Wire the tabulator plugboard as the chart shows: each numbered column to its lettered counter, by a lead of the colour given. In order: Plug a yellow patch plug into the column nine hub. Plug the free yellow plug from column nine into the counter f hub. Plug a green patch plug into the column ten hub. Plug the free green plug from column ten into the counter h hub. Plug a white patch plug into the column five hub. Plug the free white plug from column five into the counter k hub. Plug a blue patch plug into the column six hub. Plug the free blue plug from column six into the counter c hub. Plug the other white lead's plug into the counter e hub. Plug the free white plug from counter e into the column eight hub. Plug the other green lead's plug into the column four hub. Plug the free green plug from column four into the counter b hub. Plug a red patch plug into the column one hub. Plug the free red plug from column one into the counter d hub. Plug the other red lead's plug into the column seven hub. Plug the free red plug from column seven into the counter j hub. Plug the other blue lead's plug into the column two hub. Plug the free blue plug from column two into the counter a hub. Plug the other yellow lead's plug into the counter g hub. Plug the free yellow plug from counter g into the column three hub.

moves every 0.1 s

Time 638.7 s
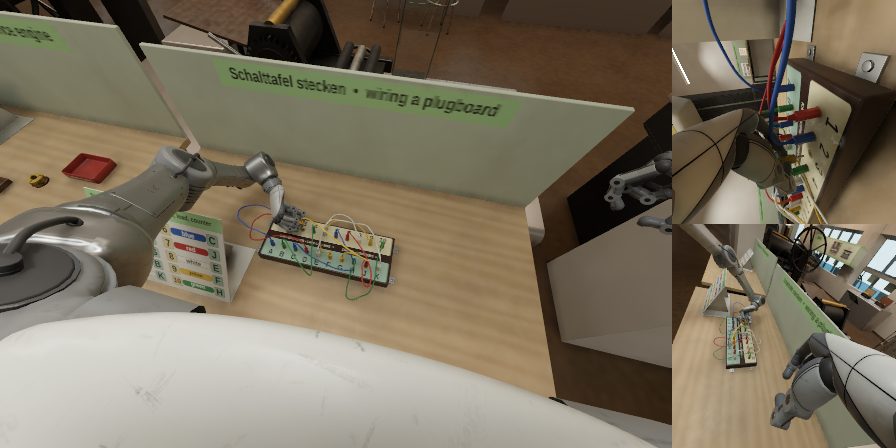C559 R618585305485598488438500579012t516530622i518571624m507547580r489544571e647514208 L471681358581554480524500597000t518460621i519438623m507452568r489454560e419595332 E513559

L499481498t502480491
L499476499t502480491
L499476498t502480491
L499484499t502480492
L499494499t502480492
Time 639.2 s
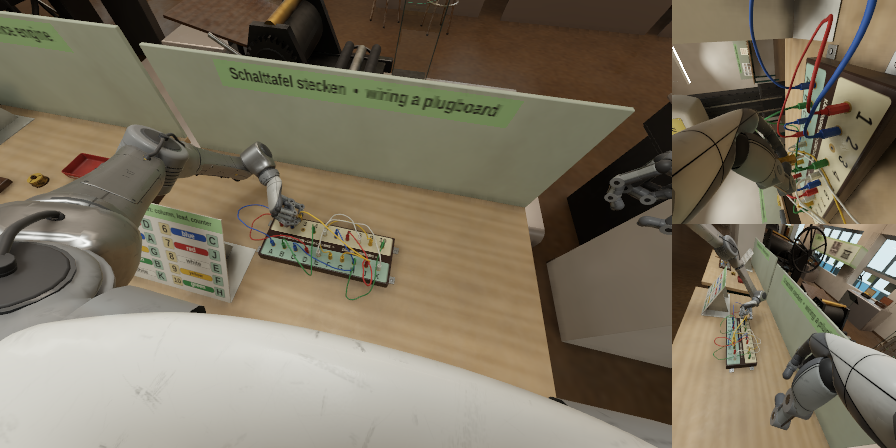C559 R618585305485598488438500579012t516530622i518571624m507547580r489544571e647514208 L471671358581555480524500597000t518460621i519438623m507452568r489454560e411585335 E513559

Lt502480491
Lt502480491
Lt502480491
Lt502480491
L499499498t502480491
Lt502480491
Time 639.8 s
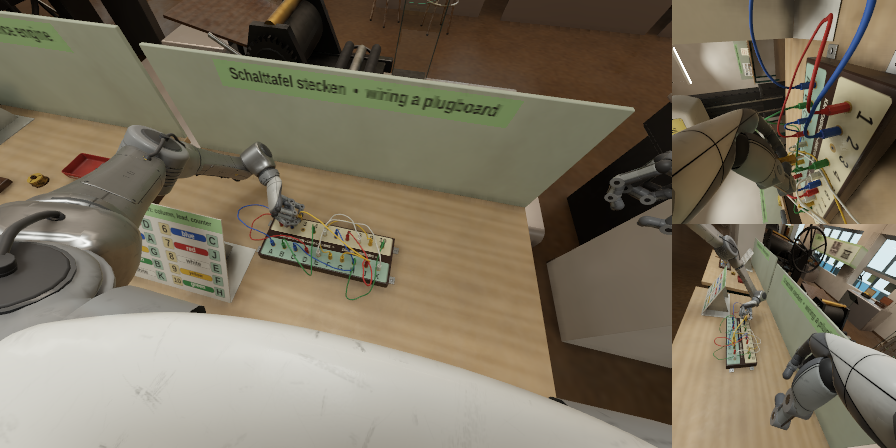C559 R618585305485598488438500579012t516530622i518571624m507547580r489544571e647514208 L471671358582554480524500597000t518460621i519438623m507452568r489454560e411586335 E513559

Lt502480492i504520489
Lt502480492
Lt501480491
Lt501480491
L499503499t501480491
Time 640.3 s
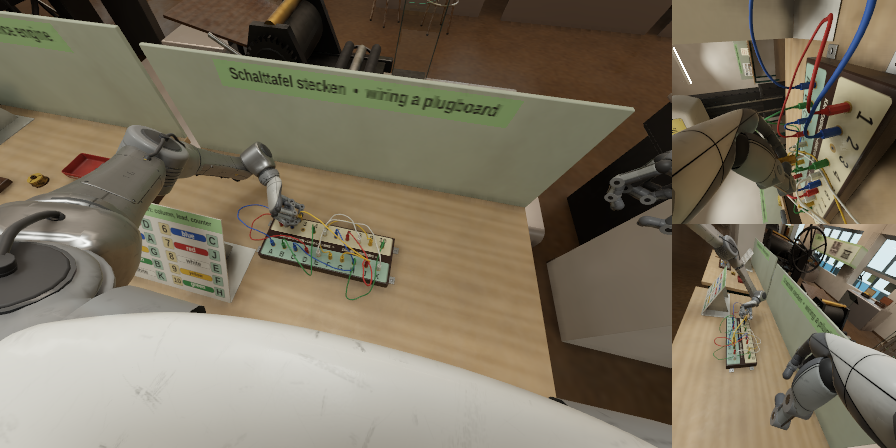C559 R618585305485598488438500579012t516530622i518571624m507547580r489544571e647514208 L471671358582554480524500597000t518460621i519438623m507452568r489454560e411586335 E513559

L499510499t501480491
L500515498t501480491
L500517499t501480491
L500517499t501480491
L500516499t501480491
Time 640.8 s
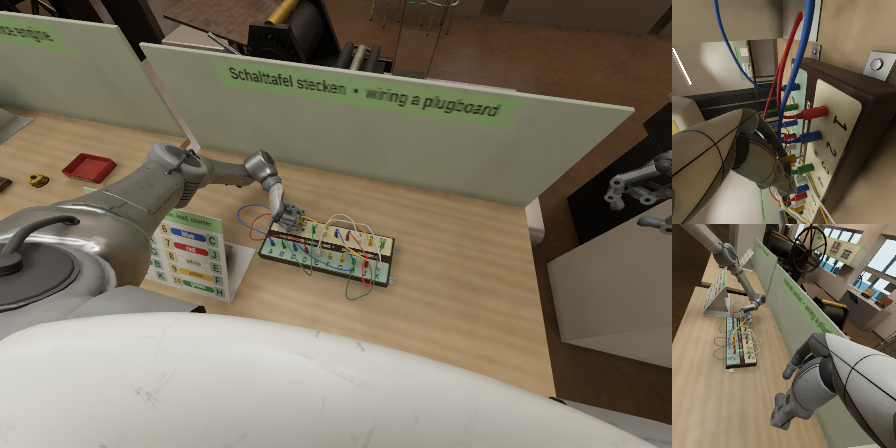C559 R618585305485598488438500579012t516530622i518571624m507547580r489544571e647514208 L471680358582554479524500597000t518460621i519438623m507452568r489454560e417593333 E513559

L499513499t501480491
L499509498t501480491
L502506498t501480491
L507502497t501480491i504521488
L508499499500500501500t501480491
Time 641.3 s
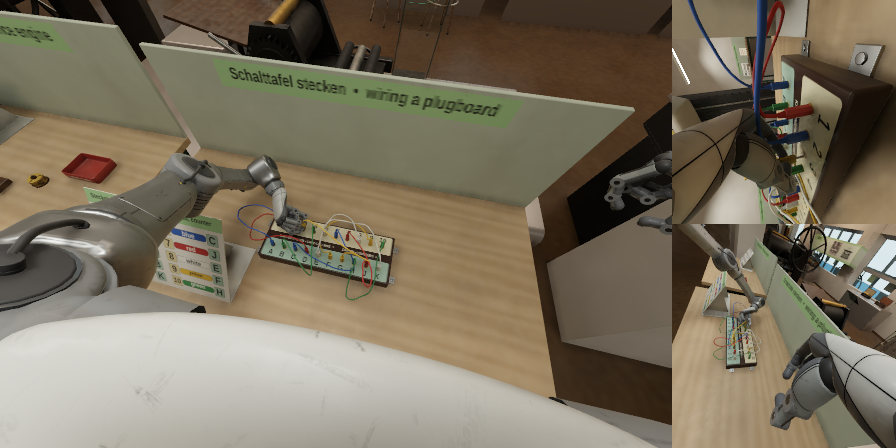C559 R618585305485598488438500579012t516530622i518571624m507547580r489544571e647514208 L473684358582554479524500597000t518460621i519438623m507452568r489454560e422599331 E513559

L503498504t501480491
L498499506t501480491
L494499505t501480492
L492499503t501480492
L490498500t501480491
